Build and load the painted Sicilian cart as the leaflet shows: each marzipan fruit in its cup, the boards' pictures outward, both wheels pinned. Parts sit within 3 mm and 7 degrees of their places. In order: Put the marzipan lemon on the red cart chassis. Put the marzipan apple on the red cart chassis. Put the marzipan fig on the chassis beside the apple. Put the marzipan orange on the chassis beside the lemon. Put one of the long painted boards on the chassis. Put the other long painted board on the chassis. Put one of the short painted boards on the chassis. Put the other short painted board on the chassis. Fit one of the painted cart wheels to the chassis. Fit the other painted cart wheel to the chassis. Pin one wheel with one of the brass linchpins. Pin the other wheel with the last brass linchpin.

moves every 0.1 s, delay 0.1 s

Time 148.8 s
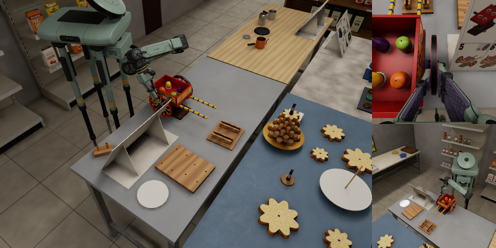C545 R462748557541587471442500419011e499711639

hold
hold
hold
hold
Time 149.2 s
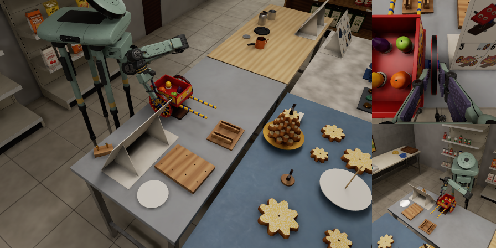C545 R462748557541587471442500419021e498711639

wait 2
R500492500
R500482500
R499470499
R496462495499500501500
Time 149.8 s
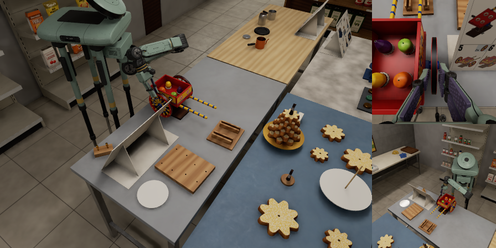C545 R462742557540587471442500419021e497708639

R487459486499500503500e492482483
R478461478498501505500
R471465470497502507500
R466471465496502508509
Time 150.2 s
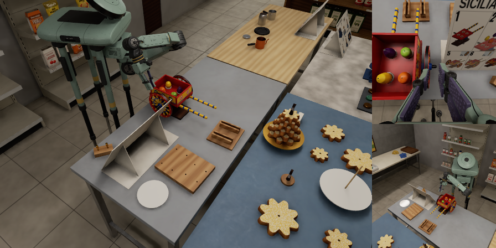C545 R455726550535588469441495419021e492699629

R464477463495502510500e487487465
R462481462494503511500e488493465
R461484462493504512500e492504459
R460487462493504512500e493510455
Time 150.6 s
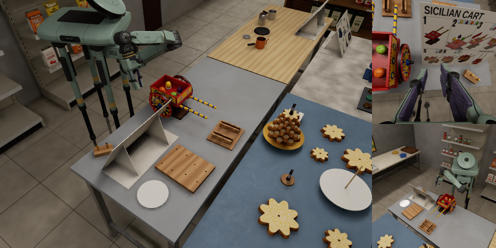C545 R440716534521590462440481422030e487696613

R460491461494503511500e490509457
R460493462494502510500e486513454
R458496463495502509500e483512456
R458501462496502508500e479507460
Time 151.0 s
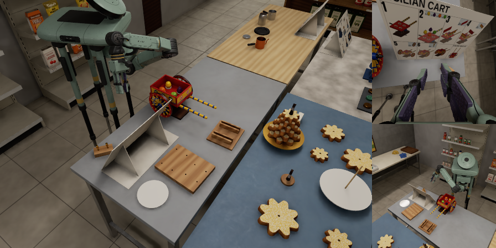C545 R422711518505589454441465427030e481700593

R459507464e476510458
R461514465499499502500e473510459
R463523466501498499500e469505465
R466530469502497496500
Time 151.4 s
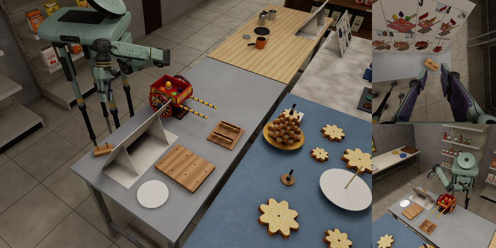C545 R405715502500588453444461427030e469703577

R469536471503496492500
R474540474504494489500
R478545478505494487500
R482548481505494485500
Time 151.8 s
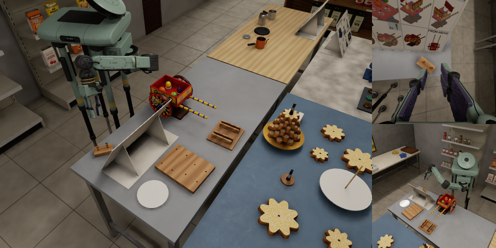C545 R392731491515590459445474421030e451703564

R487550485506494484500
R490552488506494484500
R493549492505495487500
R497542496503497490500
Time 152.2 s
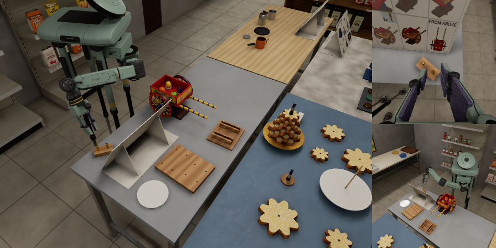C545 R386752484538588470448493415030e435709555

R499532498502498494500
R500521499501499497500
R500510500
R500504500500500499500
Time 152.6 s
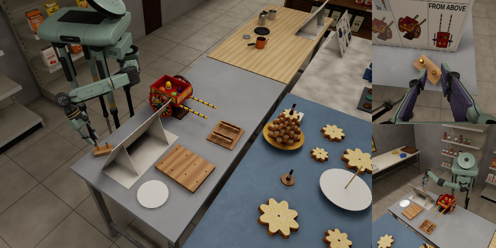C545 R386764484546585474450500413030e431714553

R500500500
hold
R500501500
R500506500
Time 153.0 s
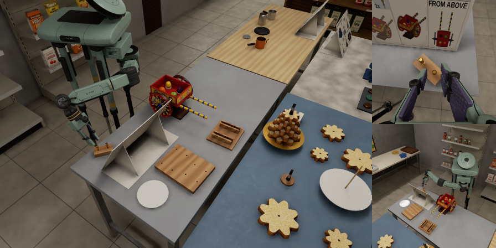C545 R386765484546585474450500413030e431714552

R500512500
R500516499
R500519499
R499517500
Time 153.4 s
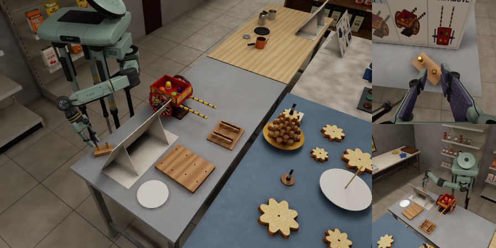C545 R386770483546585474450500413030e431717551

R500513500
R500507500
hold
hold
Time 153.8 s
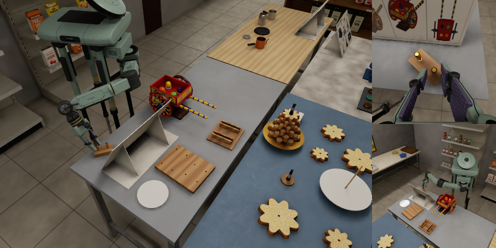C545 R386775483546585474450500413030e432718551

R500500500500500501470
hold
R500500500500500500500
hold
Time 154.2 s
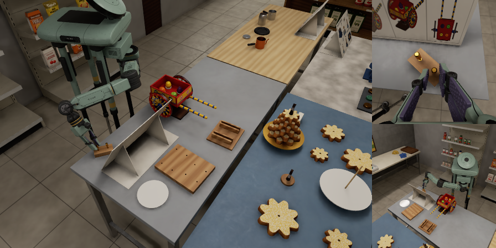C545 R386775483546585474450500413015e432718551

hold
hold
hold
hold
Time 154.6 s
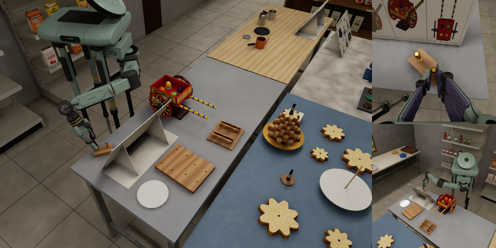C545 R386775483546585474450500413011e432718551

hold
hold
R500491500
R500481500
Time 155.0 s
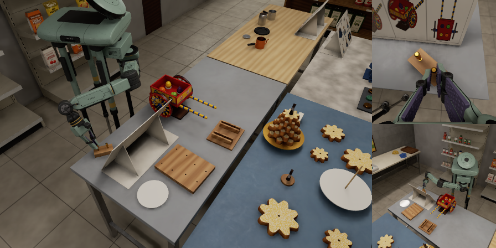C545 R386773483546585474450500413010e432718551

R501470502499500501500
R503462504499501502500
R510454510498501505500
R516452516497501507500
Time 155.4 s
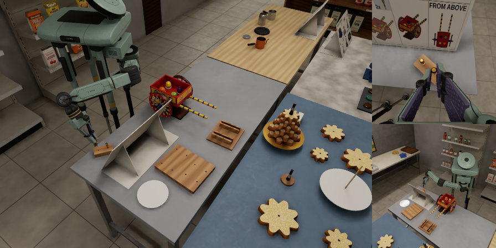C545 R387758485542586472449496414010e435710555

R523455523496502509500
R527461528496503510500e549487527
R532466532496502511500e555499528
R534470534497502510500e554503531
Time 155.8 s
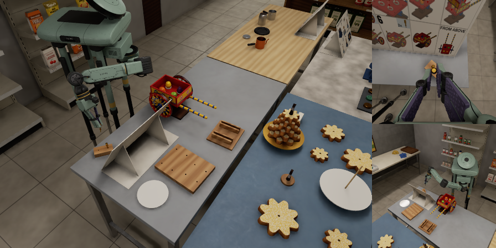C545 R398741497528589464448483417010e456704566

R535475535497502509500e551502535
R536477537497502509500e548504538
R538479538497501508500e545508540
R538482537498501506500e540505544
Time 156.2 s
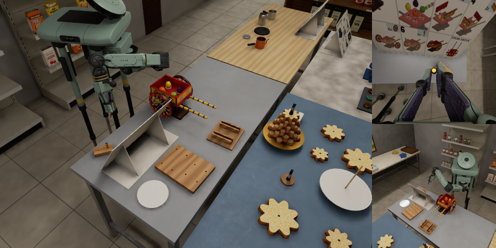C545 R414730512515589458448471420010e477706583

R538484538499501505500e535504545
R537485539500501503500e531508543
R539487539e527512540
R540488540e523510542
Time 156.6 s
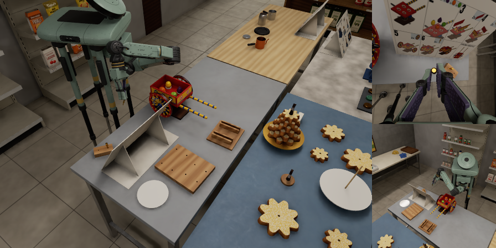C545 R429723529510589455448466421010e490709601

R540489541502499498500e518502547
R541490541503500496500e512492557
R540491540505504493500e507488560
R541492541507509489500e503490558
